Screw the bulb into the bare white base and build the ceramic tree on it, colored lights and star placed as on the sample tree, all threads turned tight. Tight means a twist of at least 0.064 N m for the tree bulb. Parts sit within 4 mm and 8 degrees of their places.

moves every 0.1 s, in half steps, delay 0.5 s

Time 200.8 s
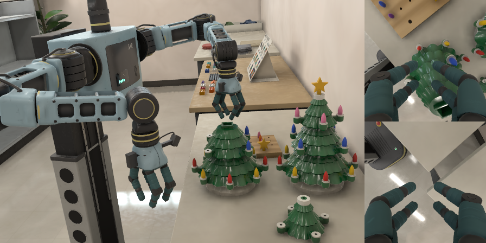C520 R474610437500600500566500425027t519478631i519521631m481521630r481479630e399545425 L532608561500600499577499436022t518519631i519481631m481481631r481519631e519538633

L478590621501526498500
L479586617500526500500
L481574601500522500500
L485558579501518498500
L488536551
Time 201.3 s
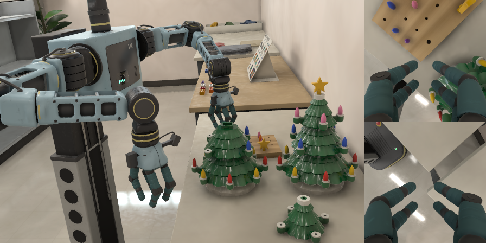C520 R474610437500600500566500425027t519478631i519521631m481521630r481479630e399545425 L528626584500600500563500423022t518519631i519481631m481481631r481519631e506545651

hold
L497508510502502501500
L498502503
hold
hold
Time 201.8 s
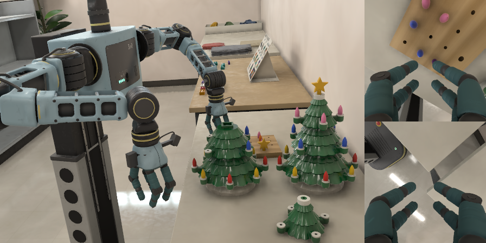C520 R474610437500600500566500425027t519478631i519521631m481521630r481479630e399545425 L525641604500600499551499414022t518519631i519481631m481481631r481519631e491548662

hold
hold
hold
L500500497
hold
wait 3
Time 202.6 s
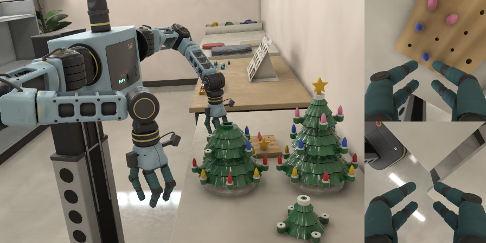C520 R474610437500600500566500425027t519478631i519521631m481521630r481479630e399545425 L524643606500600500549500413022t518519631i519481631m481481631r481519631e490549663

L497512500
L497526500
L497536500
L498538499
L499532502
L499524502
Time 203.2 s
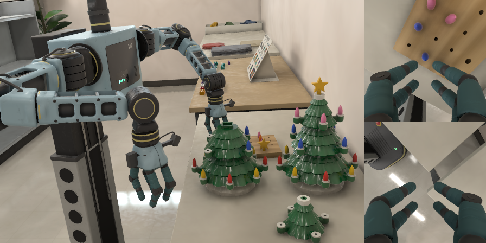C520 R474610437500600500566500425027t519478631i519521631m481521630r481479630e399545425 L524643606500600500549500413022t518519631i519481631m481481631r481519631e490549662

L499514502
hold
hold
hold
L499500502t500495500i500504500m500504500r500496500
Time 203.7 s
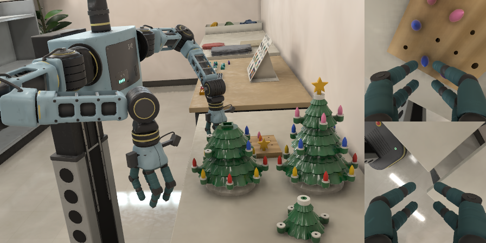C520 R474610437500600500566500425027t519478631i519521631m481521630r481479630e399545425 L524650606500600500549501413022t518519631i519481631m481481631r481519631e494550660

L499500502498502499500
Lt500495500i500504500m500505500r500496500
L499500502500500500500t500495500i500504500m500505500r500496500
L499498502500500500500i500504500m500504500r500496500
Lt500499500i500501500m500501500r500498500
L499488502t500497498i500505498m500504498r500497498
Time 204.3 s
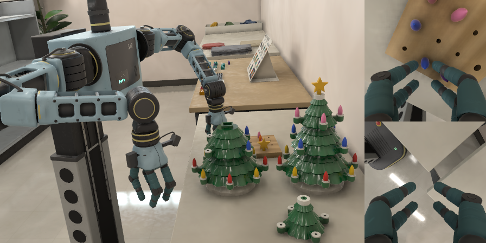C520 R474610437500600500566500425027t519478631i519521631m481521630r481479630e399545425 L524651606500600500549500413018t518517631i519482631m481483631r481517631e494551660

L499478502t500494497i500510496m500508497r500493497
L499466502t500491496i500513494m500511495r500490495
L500460500500498500500
L498468499i500514495m500507497r500493497
Lt500491497
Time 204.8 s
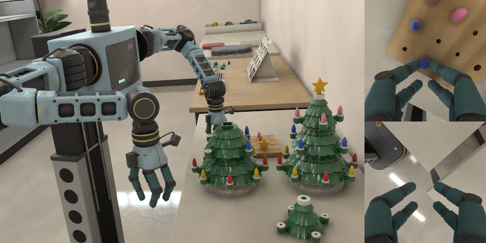C520 R474610437500600500566500425027t519478631i519521631m481521630r481479630e399545425 L524651606500600500549500413011t518512631i519485631m481488631r481512630e494550660

L499492502i500514495
Li500514494r500493497
hold
hold
L499476489500502500500t500493497i500511495m500504498r500496498
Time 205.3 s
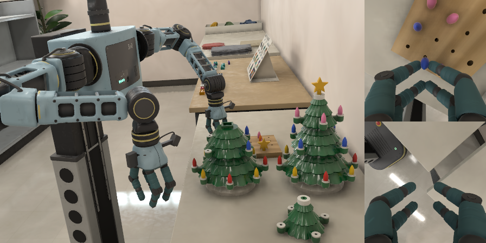C520 R474610437500600500566500425027t519478631i519521631m481521630r481479630e399545425 L524645606500600500549500413008t518511630i519487630m481494628r481507628e491549662

L501454473500506500500t500495498i500509496m500502499r500498500
L503430447500512500500t500496498i500507497m500501500r500500501
L504418422500516500500t500497499i500506498m500499501r500501501
L503416401500520500500
L498418390500522500500t500497499i500505498m500499500r500501500
L490420384500524500500t500497499m500499500e581482436
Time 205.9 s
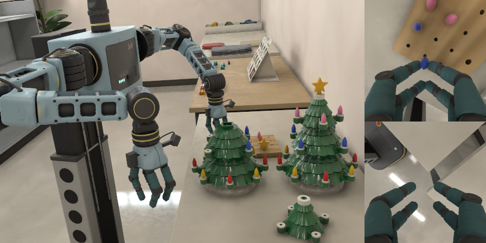C520 R474610437500600500566500425027t519478631i519521631m481521630r481479630e399545425 L524642605500600500549500413008t518511631i519486631m481494628r481507628e491549662

L481422383500524500500r500502500e582476429
L469426386500524500500t500498499m500499500e578474421
L456430386500526500500i500504498e574476416
L442436388500526500500i500504499e569476409
L434446392499526502500m500499500e564478400
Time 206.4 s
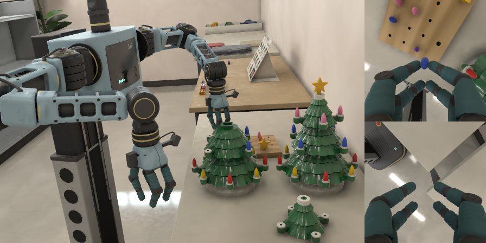C520 R474610437500600500566500425027t519478631i519521631m481521630r481479630e399545425 L525627589500600500539500408009t518512631i519486631m481492629r481508629e498548657

L434468405499524502500e554482403
L441490422499520502500e542494412
L456506446
L471512468497508500500
L485510486t500498500
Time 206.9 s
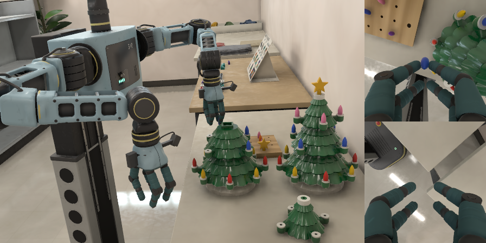C520 R474610437500600500566500425027t519478631i519521631m481521630r481479630e399545425 L518613565501600501522500402010t518512631i519486631m481492629r481510629e514543642

hold
hold
hold
hold
hold
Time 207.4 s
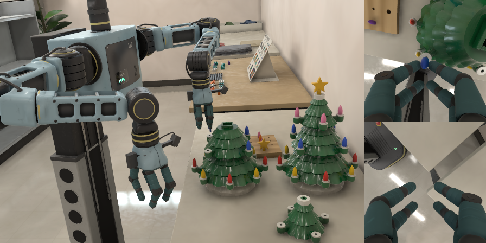C520 R474611437500600500566500425027t519478631i519521631m481521630r481479630e399544425 L509612552501600501511501401010t518512631i519486631m481491629r481510629e522541626

hold
L499500504
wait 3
L498506503t500496499i500506498m500501500r500499500
L496512502t500494497i500510496m500505498r500495498
L496520502
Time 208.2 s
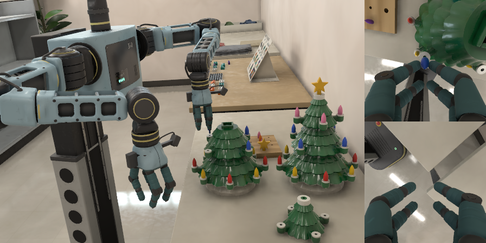C520 R474610437500600500566500425027t519478631i519521631m481521630r481479630e399544425 L509612552500600500511500401010t518512631i519486631m481491629r481510629e522542626

L496522502t500493497i500511496m500505498r500495498
L498524503t500494498
L498522503
hold
hold
L499502502
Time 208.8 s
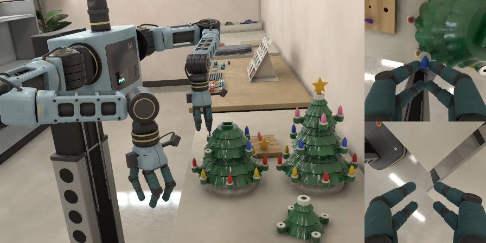C520 R474610437500600500566500425027t519478631i519521631m481521630r481479630e399544425 L509614552500600500511500401009t518511631i519486631m481493628r481507628e522543626

hold
hold
Lt500497499i500505498m500502499r500498499
L500500503500502500500t500501500i500499500m500499500r500499500
Lt500502500i500498500m500498500r500502500
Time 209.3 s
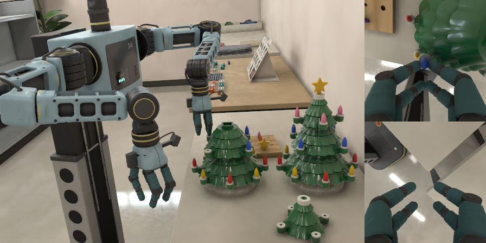C520 R474610437500600500566500425027t519478631i519521631m481521630r481479630e399544425 L508618552500600500511500401008t518512631i519487631m481494628r481507628e523544625

L499498502500500500500t500504500i500496500m500496500r500505500
L499492502t500506500i500494500m500493501r500507501
L499480502i500496500m500492502r500508502
L502460507i500498500m500492502r500507502
L506444515
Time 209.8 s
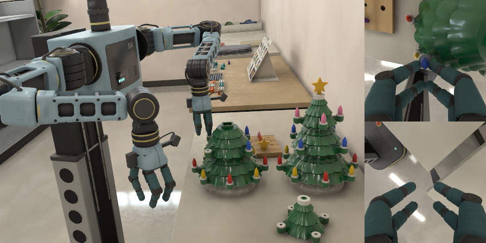C520 R474610437500600500566500425027t519478631i519521631m481521630r481479630e399544425 L508618552501600500510500401010t518512631i519486631m481493628r481507628e523544625

L519444537r500503501
L534458564m500498501r500502501
L547490586
L555520603
L556542611
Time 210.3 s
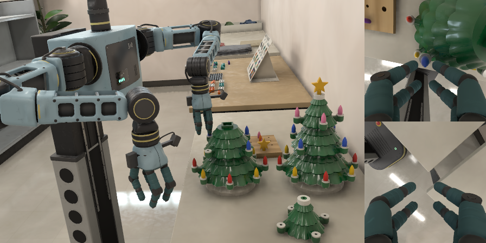C520 R474610437500600500566500425027t519478631i519521631m481521630r481479630e399544425 L509615552500600500511500401021t518519631i519481631m481485630r481515630e522543626

L554556614
L551562614
L547564616
L543566616
L539568618
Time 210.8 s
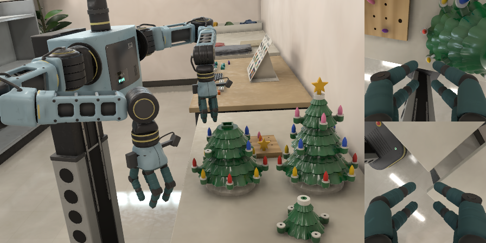C520 R474610437500600500566500425027t519478631i519521631m481521630r481479630e399544425 L516609564500600499510499401022t518519631i519481631m481481631r481518631e515542640

L534570617
L530572619501502498500
L527574616
L525574609
L519566590
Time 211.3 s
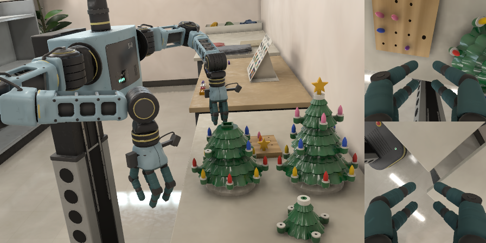C520 R474610437500600500566500425027t519478631i519521631m481521630r481479630e399544425 L526621586500600499511499401022t518519631i519481631m481481631r481518631e500546656

L513556568
L506536542
hold
hold
hold
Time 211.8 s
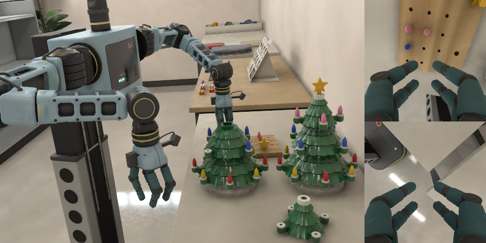C520 R474610437500600500566500425027t519478631i519521631m481521630r481479630e399544425 L532636609500600499510499400022t518519631i519481631m481481631r481518631e489547663

L499500502
hold
L500502500
L498512499
L497526500
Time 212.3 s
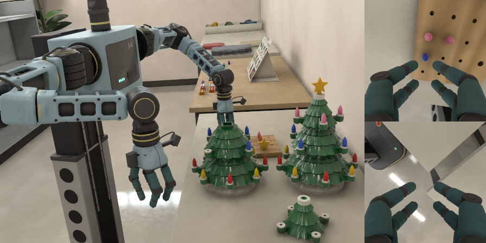C520 R474610437500600500566500425027t519478631i519521631m481521630r481479630e399544425 L534643618500600500510500400022t518519631i519481631m481481631r481518631e488548664

L497536500
L499538502
L497532500500500500500
L499524502
hold
hold
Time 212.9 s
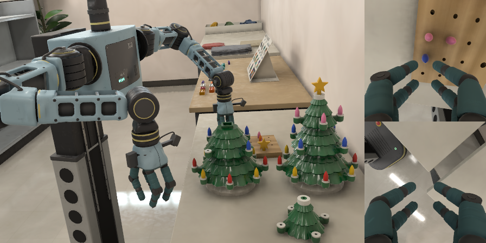C520 R474610437500600500566500425027t519478631i519521631m481521630r481479630e399544425 L534646618500600500510500400022t518519631i519481631m481481631r481518631e489548663

hold
hold
Lt500495500i500504500m500505500r500495500
L500500500500502500500
Lt500495500i500504500m500505500r500495500
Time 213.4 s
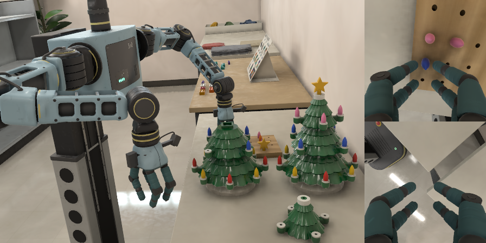C520 R474610437500600500566500425027t519478631i519521631m481521630r481479630e399544425 L534651618500600500510500400022t518519631i519481631m481481631r481518631e491550662

L498500499500500500500t500495500i500504500m500505500r500495500
Li500504500
L497496500500500500500t501500500i500502500
L499488502t500497498i500505498m500505498r500495498
L499478502500500500500t500493497i500511496m500510496r500491496
L500466500t500490496i500514494m500513494r500487494
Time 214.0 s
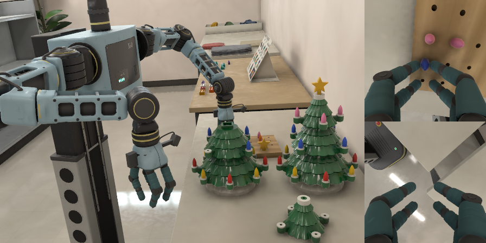C520 R474610437500600500566500425027t519478631i519521631m481521630r481479630e399544425 L534651618500600500509500400012t518513631i519485631m481487631r481513631e492550661

L498460499r500490495
L498468499t500491496i500514494m500509495r500491495
L497480500r500491496
hold
Lt500491497m500509496
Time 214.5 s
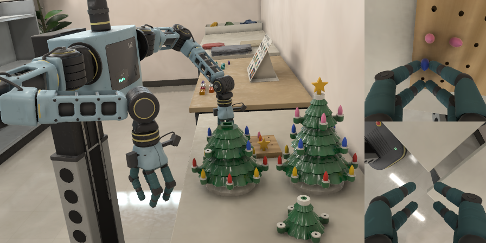C520 R474610437500600500566500425027t519478631i519521631m481521630r481479630e399544425 L534649618500600500509500400009t519512631i519486631m481493629r481507629e491549662

hold
hold
hold
hold
L498500499
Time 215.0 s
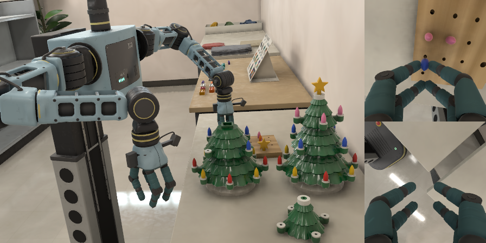C520 R474610437500600500566500425027t519478631i519521631m481521630r481479630e399544425 L534645618500600500509500400008t519511630i519487631m481494629r481506629e489548663

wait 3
L492482481t500492497i500513495m500507497r500493497
L486462459t500494498i500510496m500505498r500495498
L477444427t500495499i500508497m500503499r500497499
L468434403t500496498i500507497m500502499r500498499
L465428388500498500500t500496499i501506498m500501500r500499500
L463426381
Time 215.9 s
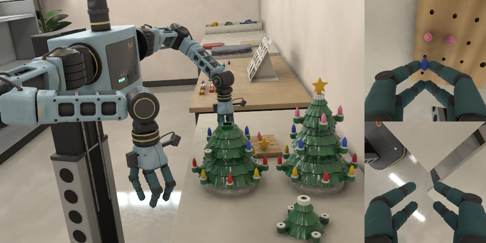C520 R474610437500600500566500425027t519478631i519521631m481521630r481479630e399544425 L534645617500600500509500400008t519511631i519487631m481494629r481506629e489548663

L461426380t500497499i501505498m500501500r500499500
L460424378m500500499r500500499e572492449
L460424378
L460424378i501505499
L460426378i501504499
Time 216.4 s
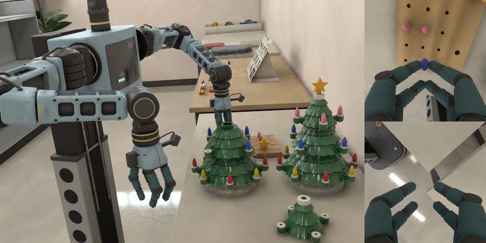C520 R474610437500600500566500425027t519478631i519521631m481521630r481479630e399544425 L530635603500600500510500400009t519512631i519486631m481493630r481507629e492548662

L460426378
L461426377t500498499i501505498r500500501
L461426377i501505498
Re502500501 L459428376i501505498e560470375
L459430376i501504499m500500501
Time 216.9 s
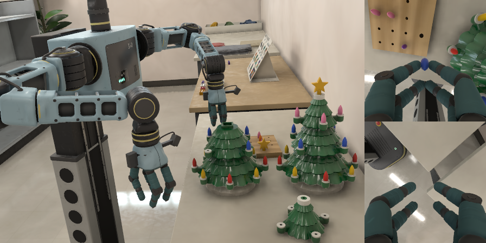C520 R474610437500600500566500425027t519478631i519521631m481521630r481479630e399544425 L523620579501600500510500401010t519512631i519486631m481492629r481507629e506547651

L459444376i501504499
L458464380
L462508385
L466550396
L471574413
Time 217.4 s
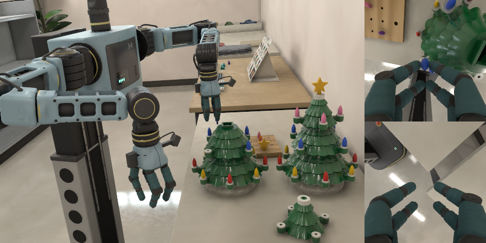C520 R474610437500600500566500425027t519478631i519521631m481521630r481479630e399544425 L516605554501600501510501401010t519512631i519486631m481493629r481508630e521543630

L476576429
L482558451
L489540471
L495522486
L498510496
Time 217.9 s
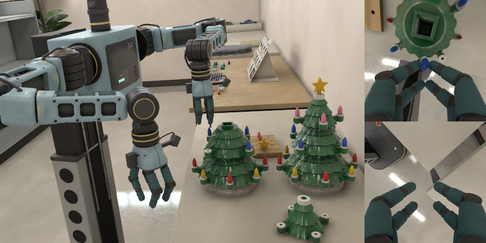C520 R474610437500600500566500425027t519478631i519521631m481521630r481479630e399544425 L509601530500600501510501401010t519512631i519486631m481492630r481508630e527541604

hold
hold
hold
hold
hold
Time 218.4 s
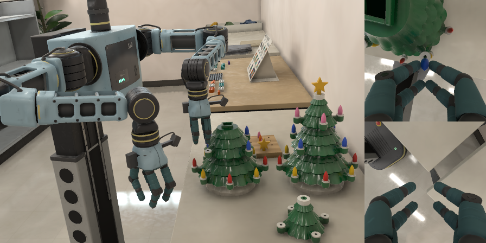C520 R474610437500600500566500425027t519478631i519521631m481521630r481479630e399544425 L505612520500600501510501401010t519512631i519486631m481492630r481508630e526547592

L499500504
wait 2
L499506504t500495499i501509497m500504498r500495498
L498512506t500491496i501514494m500509495r500491495
L498520506t500490496i501515493m500511494r500490494
L498522506i501515493m500510495r500490495
L499524504i501515494
L500522503i501515494
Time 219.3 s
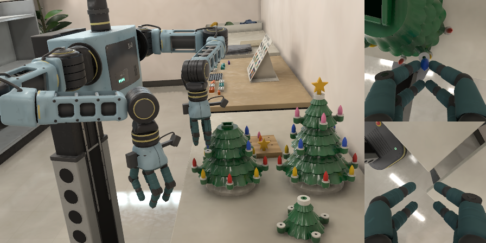C520 R474610437500600500566500425027t519478631i519521631m481521630r481479630e399544425 L505613520500600500510500401010t519512631i519486631m481492630r481508630e526547593

Li501515494
Li501515494
L498502503i501515494
Li501515494
Li501515494
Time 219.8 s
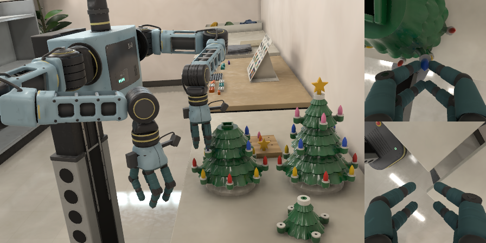C520 R474610437500600500566500425027t519478631i519521631m481521630r481479630e399544425 L505617520500600500510500401008t519511631i519487631m481494629r481506629e526549593

Li501515494
R501500506500502500500t500494500i500507500m500507500r500493500 Lt500493497i501512495m500507497r500493497
R511508516500508500500t500491500i500509500m500509500r500490500 Lt500498499i500504499m500502499r500498499
R522520527500516500500 Lt500501500i500499500m500499500r500501500
R537540544500526500500t500496500 Lt500503500i500497500m500497500r500503500
R547556554500534500500 L500498503t500505500i500495500m500495500r500505500
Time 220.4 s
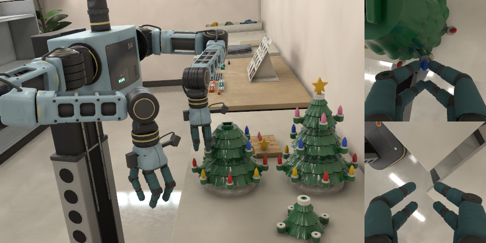C520 R474610437500600500566500425027t519478631i519521631m481521630r481479630e399544425 L505618520500600500510500401008t519511631i519487631m481494629r481506629e526549593

R551568559500538500500 L500490503t500517500i500482500m500482501r500519501
R551574559498538499500 L501478506t500517500i500485500m500480502r500520502
R540566550500530497500 L505456519500506500500t500512500m500483502r500517502
R528554539500522497500 L512436537500516500500t500504500m500490501
R516534525500514497500 L521422564500530500500r500505500
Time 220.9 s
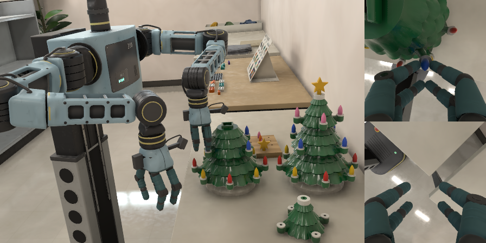C520 R478614441500600500558500419044t519469631i519530631m481530631r481470631e404545423 L505618520500600500510500401013t519514631i519485631m481492629r481508629e526549593

R507516513 L532418590500542500500
L543432616500554500500
L550454636502564501500m500499500e479472645
L552478646502568501500
L553498651503570500500
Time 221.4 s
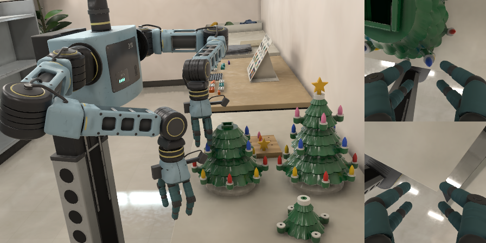C520 R486628451499600500540500408045t519469631i519530631m481530630r481469631e419548422 L507611523500600500505500400045t519531631i519470631m481471631r481528631e526547596

L549510653503572500500
L546518654503572500500
L543522654503572500500
L542524656503572500500
L539524656503572500500
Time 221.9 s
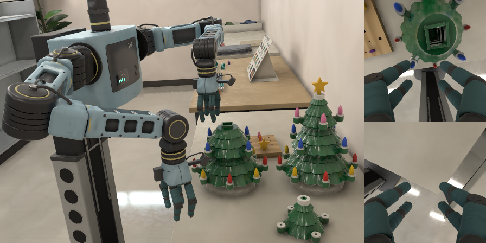C520 R487629451500600500538500407045t519469631i519530631m481530630r481469631e421549422 L517601550500600499463499407045t519531631i519469631m481470631r481530631e522540626

L535524655503572500500
L532526653503570500500
L531526647503568500500
L526524628503558500500
L518520602503548500500
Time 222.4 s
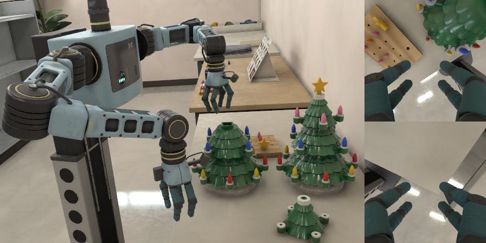C520 R487629452500600500538500407045t519469631i519530631m481530630r481469631e421549422 L525604577500600499427500432045t519531631i519469631m481470631r481530631e508543649

L510514566503530500500
hold
L502502514
hold
hold
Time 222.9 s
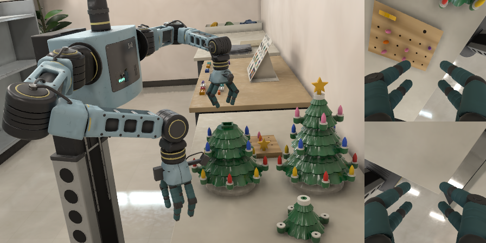C520 R487629452500600500538500407045t519469631i519530631m481530630r481469631e421549422 L532609604500600499404500471045t519531631i519469631m481470631r481530631e487544664

hold
hold
hold
L498498499
R498500499 L498498496
hold
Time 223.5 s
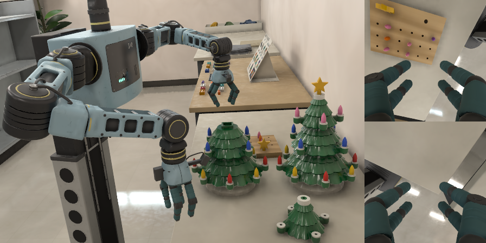C520 R487629452500600500538500407045t519469631i519530631m481530630r481469631e421549422 L533610611500600500402500480045t519531631i519469631m481470631r481530631e481544666

hold
R497500500 L497500500
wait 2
B502500505
B508502519
B516503536
B522505550
B524505556
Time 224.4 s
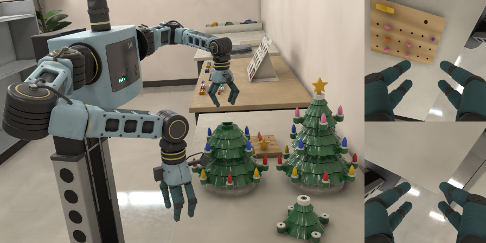C520 R487629451500600500538500407045t519469631i519530631m481530630r481469631e421549422 L533610610500600500402500480045t519531631i519469631m481470631r481530631e482544666

B522505553
B518504541
B510502524
hold
hold
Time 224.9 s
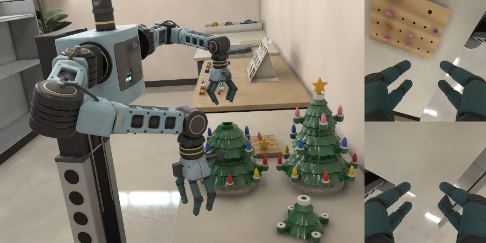C520 R502629457500600500546500411045t519469631i519530631m481530630r481469631e440549422 L532610620500600500404501471045t519531631i519469631m481470631r481530631e477544671

hold
hold
hold
hold
hold
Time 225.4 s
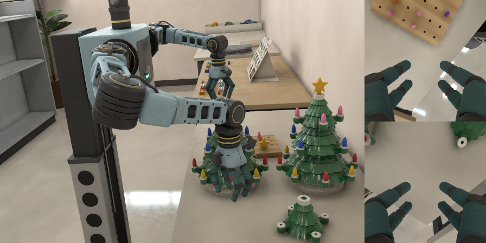C520 R522629468500600500557500418045t519469631i519530631m481530630r481469631e463549424 L531611633500600500409500459045t519531631i519469631m481470631r481530631e468544676

hold
hold
hold
hold
R521486499
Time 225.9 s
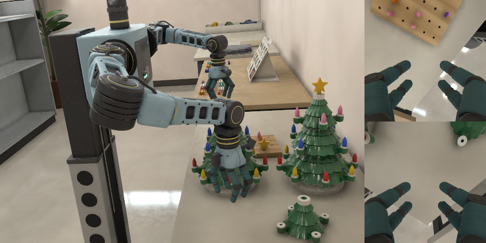C520 R521629467500600500557500418045t519469631i519530631m481530630r481469631e463549424 L531610632500600500409500459045t519531631i519469631m481470631r481530631e469544676

R546474495
R583470490
R611474487
R629482486
R639490486
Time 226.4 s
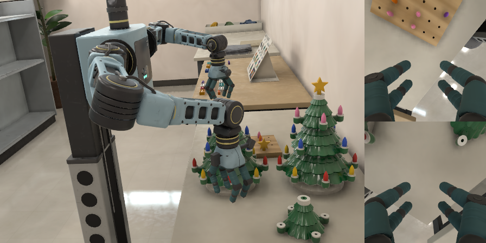C520 R521629467500600500557500418045t519469631i519530631m481530630r481469631e463549424 L531610632500600500409500459045t519531631i519469631m481470631r481530631e469544676

R641502487
R635512488
R613520488
R584526492
R550520493
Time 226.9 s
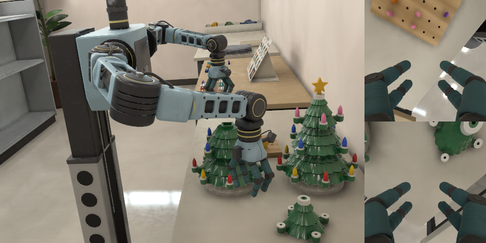C520 R537625465499600500557500418045t519469631i519530631m481530630r481469631e474549428 L531610632500600500409500459045t519531631i519469631m481470631r481530631e469544676

R525512497
hold
R501502498
hold
hold
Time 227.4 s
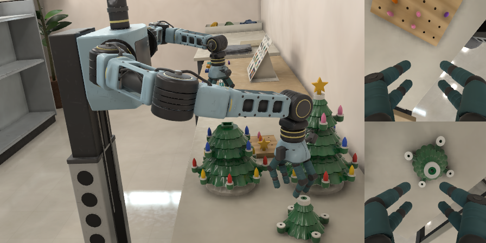C520 R563628463499600501557501418045t519469631i519530631m481530630r481469631e494553441 L531610632500600500409500459045t519531631i519469631m481470631r481530631e469544676

R498516499
R498530499500502500500e510504510
R498542499e510510513
R498544499e506514512
R497538498
